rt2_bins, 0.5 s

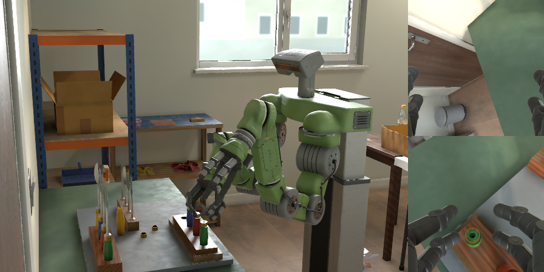R 494 231 160, 46 52 -72, 75 -66 0, 40, tips 18 -28 147, 18 28 146, -18 28 146, -18 -28 147. L 542 469 321, 66 33 -68, -29 -72 -63, 126, tips 18 74 147, 18 -74 147, -18 -74 147, -18 74 147. Base. Camera 922 1658 745, -28 -93 -22, -96 29 1

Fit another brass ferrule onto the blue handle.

0 184 74 129 126 130 96 182 128 129 128 128 126 128 128 127 127 128 130 128 128 128 128 128 128 128 0 128 128 128 128 128 128 128 128 128 128 128 128 128 128 128
